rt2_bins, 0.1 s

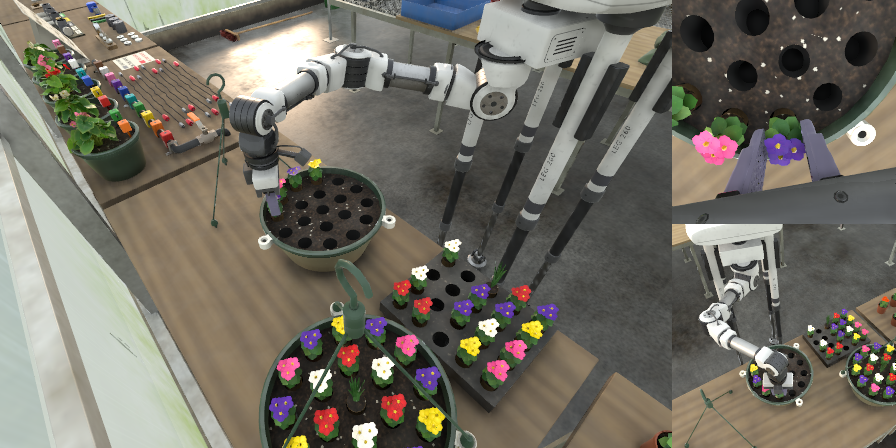R 835 27 1002, -1 0 -100, 26 97 0, 33. Base. Camera 910 635 1557, -23 -64 -73, -92 39 -5

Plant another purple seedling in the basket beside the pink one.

0 128 128 128 128 128 128 164 128 128 128
